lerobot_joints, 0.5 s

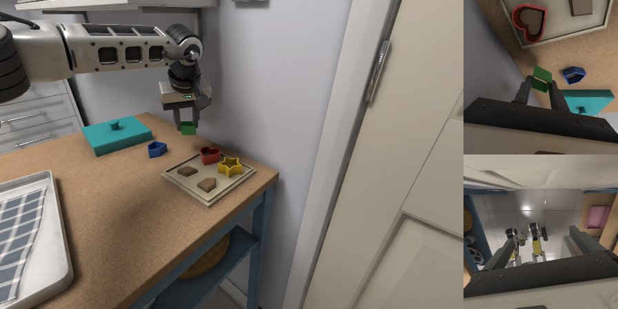R joints 149 52 -122 110 -52 96 -128, 354 -236 182, 0 0 -100, -2 -100 0, 110. L joints 122 50 -122 78 -89 80 72, 555 405 82, 24 26 -93, -75 67 -1, 34. Torso joints 231. Base. Head 28 31. Camera 120 42 326, 76 40 -52, 47 -88 0
{"right_j1.pos": 149.4, "right_j2.pos": 51.7, "right_j3.pos": -121.8, "right_j4.pos": 110.2, "right_j5.pos": -52.4, "right_j6.pos": 95.9, "right_j7.pos": -128.4, "right_grip.pos": 100, "left_j1.pos": 121.6, "left_j2.pos": 49.8, "left_j3.pos": -122.5, "left_j4.pos": 77.6, "left_j5.pos": -89.0, "left_j6.pos": 80.2, "left_j7.pos": 71.9, "left_grip.pos": 31, "t1.pos": 230.6, "forward.pos": 0.0, "left.pos": 0.0, "turn_left.pos": 0.0, "pan.pos": 27.8, "tilt.pos": 31.4}

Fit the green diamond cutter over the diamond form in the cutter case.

{"right_j1.pos": 149.4, "right_j2.pos": 51.7, "right_j3.pos": -121.8, "right_j4.pos": 110.2, "right_j5.pos": -52.5, "right_j6.pos": 95.8, "right_j7.pos": -128.4, "right_grip.pos": 100, "left_j1.pos": 126.3, "left_j2.pos": 48.8, "left_j3.pos": -124.4, "left_j4.pos": 93.4, "left_j5.pos": -86.8, "left_j6.pos": 92.1, "left_j7.pos": 112.8, "left_grip.pos": 26, "t1.pos": 230.7, "forward.pos": -0.1, "left.pos": 0.0, "turn_left.pos": 0.0, "pan.pos": 27.7, "tilt.pos": 31.4}
